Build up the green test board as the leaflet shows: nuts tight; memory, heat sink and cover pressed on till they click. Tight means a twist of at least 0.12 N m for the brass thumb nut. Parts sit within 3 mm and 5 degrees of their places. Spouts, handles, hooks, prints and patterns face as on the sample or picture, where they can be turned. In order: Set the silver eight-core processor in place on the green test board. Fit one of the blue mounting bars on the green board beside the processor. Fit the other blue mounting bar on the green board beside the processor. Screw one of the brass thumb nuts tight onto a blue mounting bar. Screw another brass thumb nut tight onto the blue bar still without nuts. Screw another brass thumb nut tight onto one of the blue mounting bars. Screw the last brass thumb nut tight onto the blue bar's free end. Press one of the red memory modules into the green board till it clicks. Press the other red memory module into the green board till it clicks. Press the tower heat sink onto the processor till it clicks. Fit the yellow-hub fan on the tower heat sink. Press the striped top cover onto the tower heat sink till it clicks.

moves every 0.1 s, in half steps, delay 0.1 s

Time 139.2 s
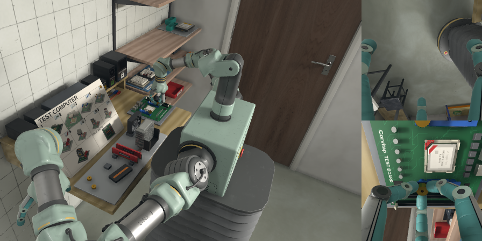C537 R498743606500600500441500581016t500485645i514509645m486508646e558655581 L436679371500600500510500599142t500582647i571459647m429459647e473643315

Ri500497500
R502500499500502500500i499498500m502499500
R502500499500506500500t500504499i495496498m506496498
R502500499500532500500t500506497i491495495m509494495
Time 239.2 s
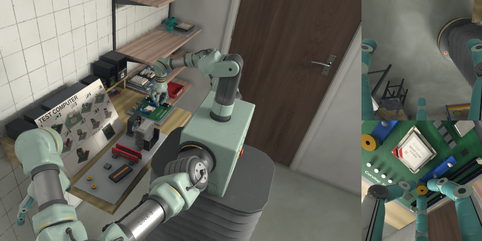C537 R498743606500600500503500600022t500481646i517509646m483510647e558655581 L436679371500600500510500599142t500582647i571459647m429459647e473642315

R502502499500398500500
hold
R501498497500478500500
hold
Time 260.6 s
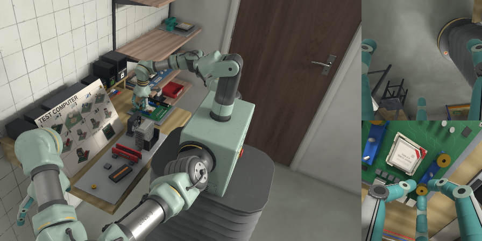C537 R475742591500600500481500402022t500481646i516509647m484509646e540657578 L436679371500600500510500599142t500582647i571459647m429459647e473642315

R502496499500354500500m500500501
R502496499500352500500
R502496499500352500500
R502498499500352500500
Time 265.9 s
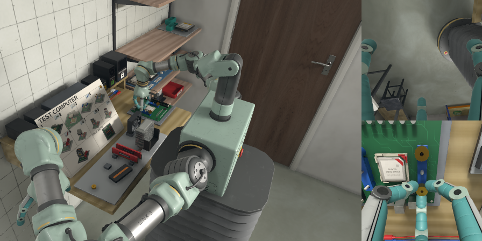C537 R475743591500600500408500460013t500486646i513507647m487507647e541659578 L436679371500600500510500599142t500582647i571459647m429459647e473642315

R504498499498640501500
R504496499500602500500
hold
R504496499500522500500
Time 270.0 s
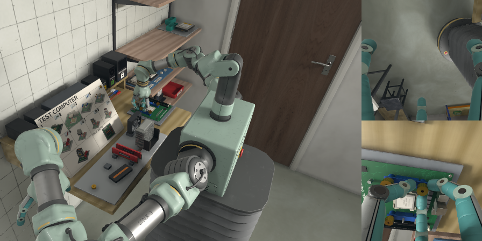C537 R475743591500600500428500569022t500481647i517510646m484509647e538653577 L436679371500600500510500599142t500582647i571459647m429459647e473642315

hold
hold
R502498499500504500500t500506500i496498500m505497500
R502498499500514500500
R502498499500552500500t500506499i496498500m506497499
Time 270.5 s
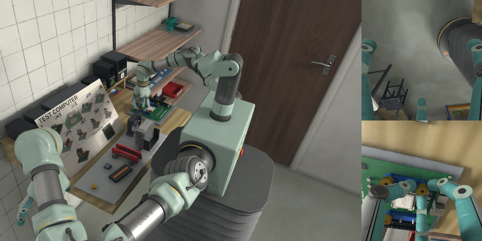C537 R475743591500600500426500568018t500484647i515509647m485508647e537653577 L436679371500600500510500599142t500582647i571459647m429459647e473642315

R502498499500594500500t500502499i499499499m503498498
R502498499500624500500t500504498i495497497m507496496
R502498499501640502500t500508496i490495495m510493494
R502498499501644502500t500509495i488494494m512492493
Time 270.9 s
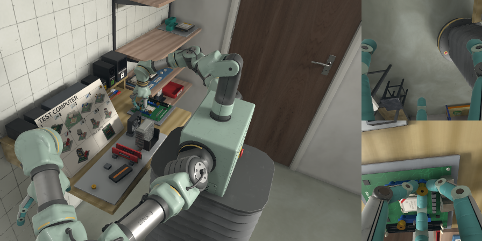C537 R475743591500600500468500595015t500485647i515508646m487508647e538653577 L436679371500600500510500599142t500582647i571459647m429459647e473642315

R502498499501646502500
R502496499500646500500t500509496m511492494
R502496499500646500500i489495494e495502498
R502496499500646500500
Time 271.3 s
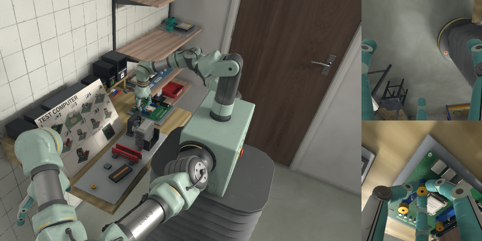C537 R475743590500600500538500593014t500486646i514507646m488508647e538654577 L436679371500600500510500599142t500582647i571459647m429459647e473642315

R502498499500646500500
R503498501501646502500
R503496501501646502500
R504496500500648500500
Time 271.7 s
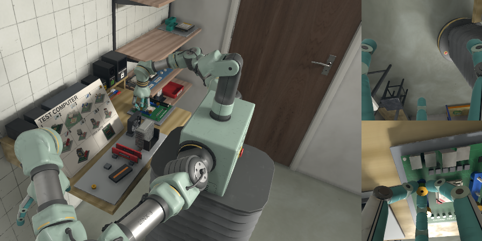C537 R475743590500600500597500526013t500486647i514507646m488507647e539655577 L436679371500600500510500599142t500582647i571459647m429459647e473642315

R504498500500648500500
R504498500500648500500
R504498500500646500500e494504500
R504496499500646500500i490496496
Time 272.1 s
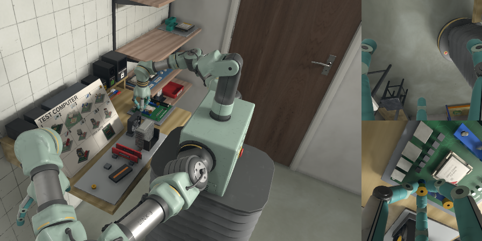C537 R475743590500600500584500446013t500486647i513507646m487507647e539656578 L436679371500600500510500599142t500582647i571459647m429459647e473642315

R504496499500646500500
R504498499500646500500
R504498499500646500500
R504498499500646500500
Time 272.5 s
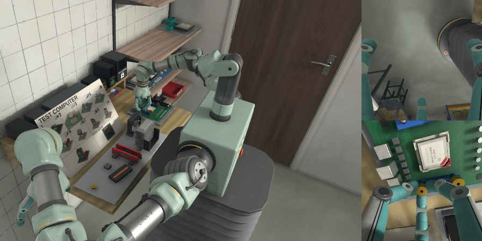C537 R475743591500600500518500402014t500486647i513508646m487507647e540657578 L436679371500600500510500599142t500582647i571459647m429459647e473642315

R504498499498646501500
R504498499498648501500
R504498499498648501500e497506499
R504498499500646500500
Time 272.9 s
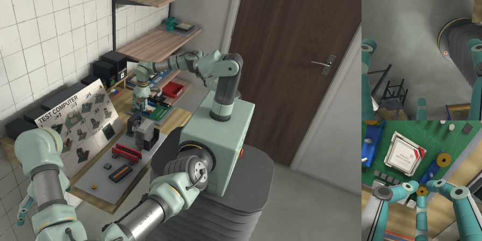C537 R475743591499600500449500414014t500486647i513508646m487507647e540658578 L436679371500600500510500599142t500582647i571459647m429459647e473642315

R504498499499646498500
R503498497499646498500i490494494m511492493
R504498499500640500500
R504498499500600500500
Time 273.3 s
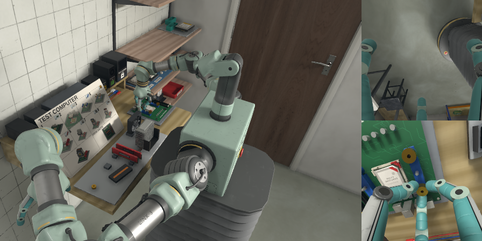C537 R475743591500600500402500479013t500486646i513508646m487507647e540659578 L436679371500600500510500599142t500582647i571459647m429459647e473642315

R504496499500556500500
hold
hold
hold
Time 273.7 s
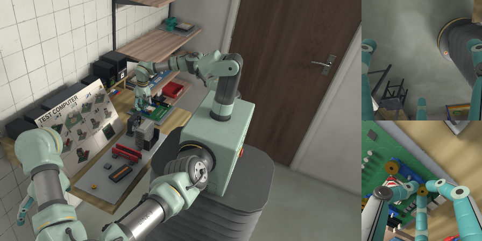C537 R475743591500600500403500522013t500486646i514508646m487507647e541660578 L436679371500600500510500599142t500582647i571459647m429459647e473642315

hold
R501496497501498502500t500504498i495497497m506496497
R501496497501486502500t500499500i499500500m501500500
R501496497500448500500t500498500i501501500m499501500
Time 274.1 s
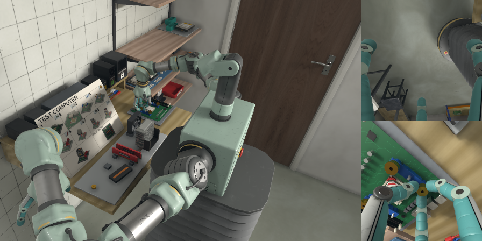C537 R475743591500600500402500521015t500486647i514508646m487508647e541660578 L436679371500600500510500599142t500582647i571459647m429459647e473642315

R502494499500406500500t500497500i502501500m498501500
R502492499500376500500i503501500m498501500
R502492499500362500500t500498500
R502494499500356500500t500498500i501500500m498501500e490484497
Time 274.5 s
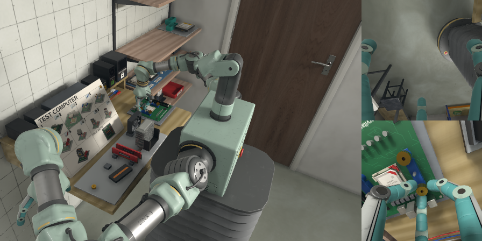C537 R475743591500600500407500463021t500483647i516510646m484509647e541659578 L436679371500600500510500599142t500582647i571459647m429459647e473642315

R502496499500354500500m499501499
R502496499500354500500
R502496499500354500500
R502496499500354500500
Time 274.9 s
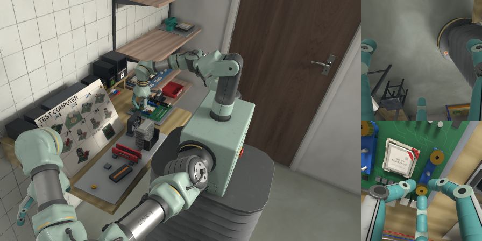C537 R475742591500600500463500407022t500481647i517510646m483510646e540657578 L436679371500600500510500599142t500582647i571459647m429459647e473642315

R502498499500354500500
R502498499500354500500
R502498499500354500500
R502498499500354500500
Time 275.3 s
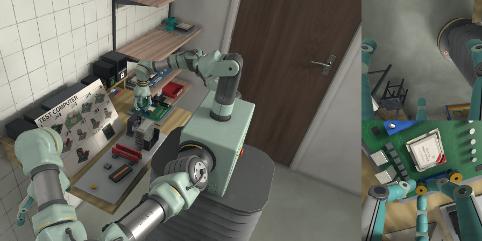C537 R475743591500600500543500410022t500481647i517510646m483510646e540656578 L436679371500600500510500599142t500582647i571459647m429459647e473642315

R502496499500354500500
R502496499501354502500
R502496499501354502500
R504498499500354500500e490492495
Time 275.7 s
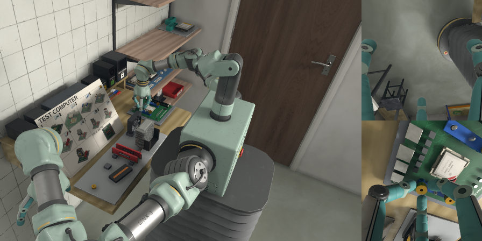C537 R475742591500600500595500470022t500481647i517510646m483510646e539655578 L436679371500600500510500599142t500582647i571459647m429459647e473642315

R504498499500354500500
R502498499500354500500
R502498499500354500500
R502498499500354500500
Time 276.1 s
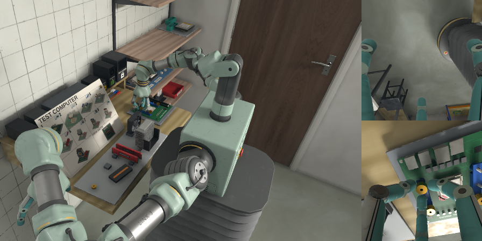C537 R475742590500600500592500540022t500481647i517510646m483510646e539654577 L436679371500600500510500599142t500582647i571459647m429459647e473642315

R503498501500354500500
R503496501500354500500
R502496499500354500500
R502498499500354500500
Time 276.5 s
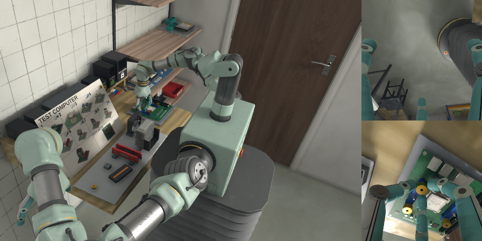C537 R475742591500600500533500594022t500481647i517510646m483510646e538654577 L436679371500600500510500599142t500582647i571459647m429459647e473642315

R502500499500354500500
R502502499500354500500e490494495
R502502499500360500500
R502502499500398500500
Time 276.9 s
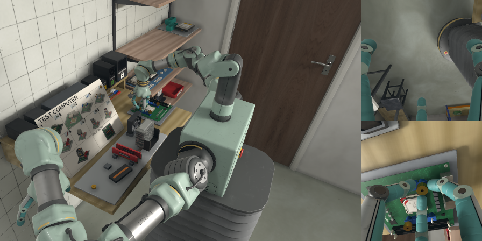C537 R475743591500600500445500584022t500481647i517510646m483510646e538653577 L436679371500600500510500599142t500582647i571459647m429459647e473642315

hold
R504500499500478500500
hold
hold
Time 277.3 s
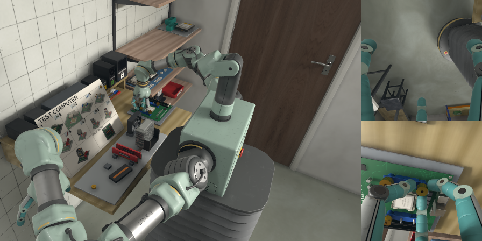C537 R475743591500600500426500568022t500481647i517510646m483510646e537653577 L436679371500600500510500599142t500582647i571459647m429459647e473642315

hold
R502496499500504500500t500505500i496498500m504498500
R502496499500514500500
R502496499500552500500t500505500i496498500m504498500
R502498499500592500500t500503500i501500500m504497500
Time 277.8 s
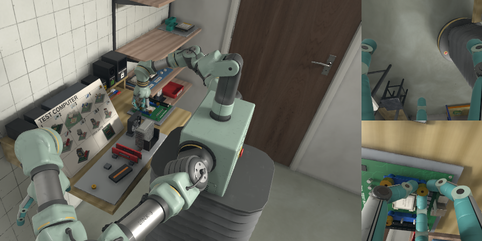C537 R475743590500600500432500574016t500485647i515508647m486509647e537653577 L436679371500600500510500599142t500582647i571459647m429459647e473642315

R502498499500624500500t500503498i496498498m503498498
R502498499500640500500t500506497i491496496m506496496
R502498499501644502500t500509495i487494493m509494494
R503498501501646502500
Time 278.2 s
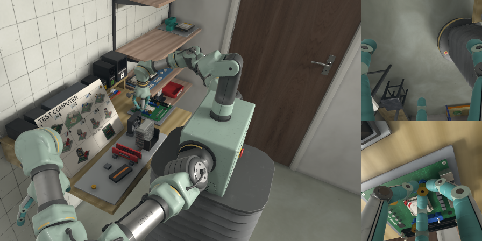C537 R475743590500600500488500599015t500486647i515508647m487508646e538653577 L436679371500600500510500599142t500582647i571459647m429459647e473642315

R504496500501646502500i488495494m509494495
R504496500500646500500e495500498
R504496500500646500500m509494495
R504496500500646500500
